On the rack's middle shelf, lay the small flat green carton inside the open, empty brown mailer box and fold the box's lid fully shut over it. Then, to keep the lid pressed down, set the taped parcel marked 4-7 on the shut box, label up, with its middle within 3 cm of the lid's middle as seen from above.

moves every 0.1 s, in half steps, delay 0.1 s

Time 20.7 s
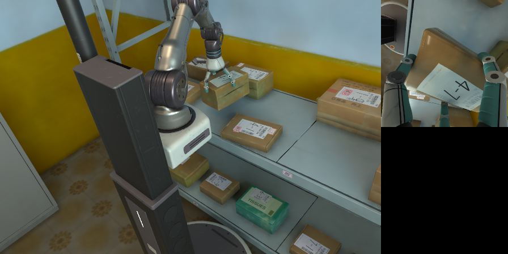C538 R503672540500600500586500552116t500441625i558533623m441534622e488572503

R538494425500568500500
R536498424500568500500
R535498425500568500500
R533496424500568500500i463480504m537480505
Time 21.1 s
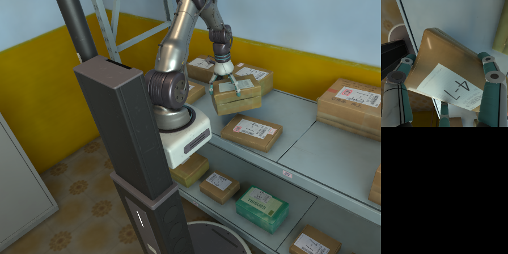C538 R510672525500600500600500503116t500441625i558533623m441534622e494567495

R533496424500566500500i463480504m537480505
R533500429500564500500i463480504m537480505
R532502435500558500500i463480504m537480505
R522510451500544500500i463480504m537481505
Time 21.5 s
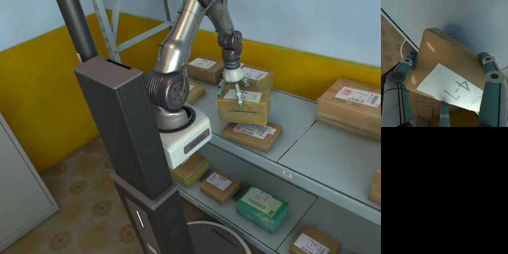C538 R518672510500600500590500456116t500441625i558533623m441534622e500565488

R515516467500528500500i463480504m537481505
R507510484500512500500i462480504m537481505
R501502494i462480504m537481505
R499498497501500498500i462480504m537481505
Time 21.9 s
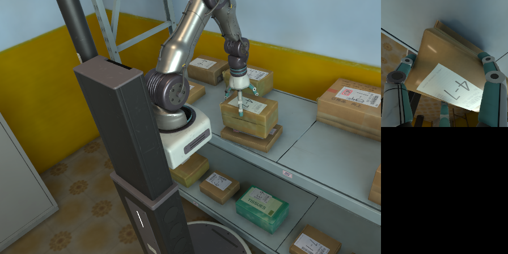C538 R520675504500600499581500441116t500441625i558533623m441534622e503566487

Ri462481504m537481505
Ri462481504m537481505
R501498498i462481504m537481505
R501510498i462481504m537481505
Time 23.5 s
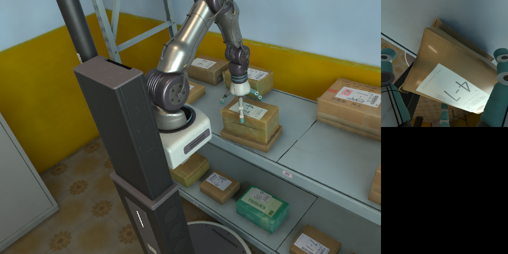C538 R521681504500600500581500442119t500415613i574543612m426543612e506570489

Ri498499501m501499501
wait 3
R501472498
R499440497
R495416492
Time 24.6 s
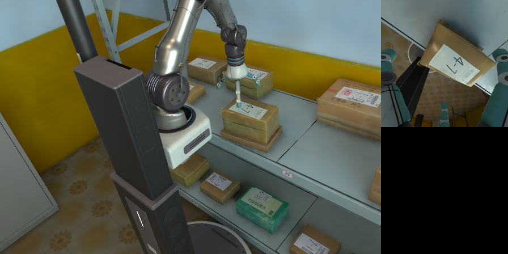C538 R516658500501600500581500442119t500416613i572542613m427542613e491552474

R464460462
R482480480
hold
hold
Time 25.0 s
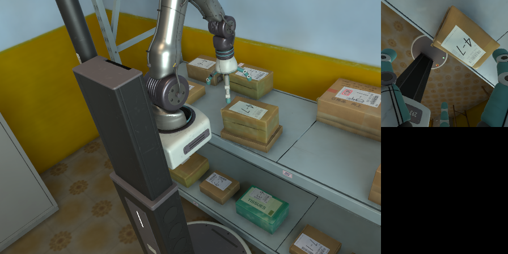C538 R510651493501600500581500442119t500416613i572542613m427542613e485548469

hold
hold
hold
hold
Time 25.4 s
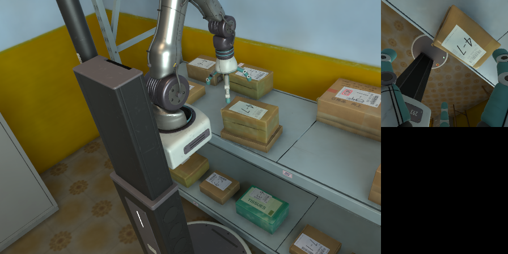C538 R510651493500600500581500442119t500416613i572542613m427542613e485548469

hold
hold
hold
hold
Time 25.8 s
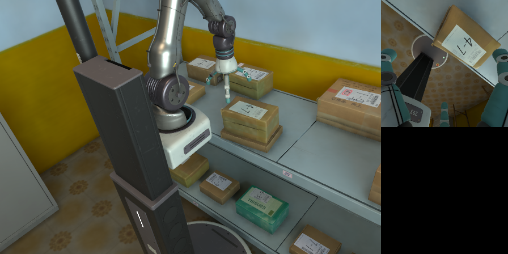C538 R510651493500600500581500442119t500416613i572542613m427542613e485548469

hold
hold
hold
hold
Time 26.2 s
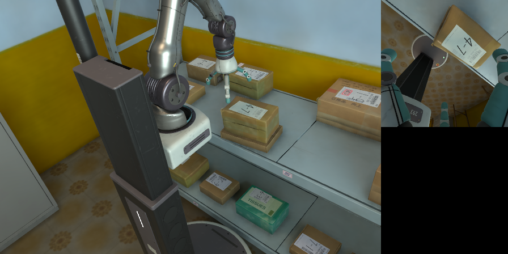C538 R510651493500600500581500442119t500416613i572542613m427542613e485548469

done
